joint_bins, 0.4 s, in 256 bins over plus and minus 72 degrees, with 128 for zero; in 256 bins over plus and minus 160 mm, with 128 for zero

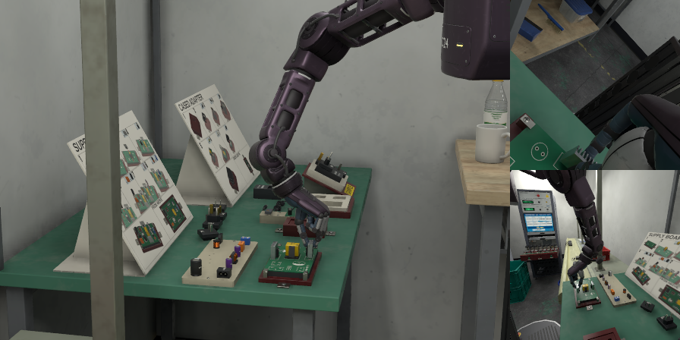R joints 58 54 -121 77 -71 59 28, 270 -326 56, 4 1 -100, -96 27 -3, 0, tips 14 30 104, 14 47 105, 6 38 52, -9 36 47, -18 35 43. Torso joints 870. Base. Camera 642 1290 579, -15 -96 -22, -99 15 1

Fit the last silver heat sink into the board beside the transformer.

127 127 128 127 128 128 127 1 128 128 128 128 128 128 128 128 128 128 128 128 128 128 128 128 128 128 128
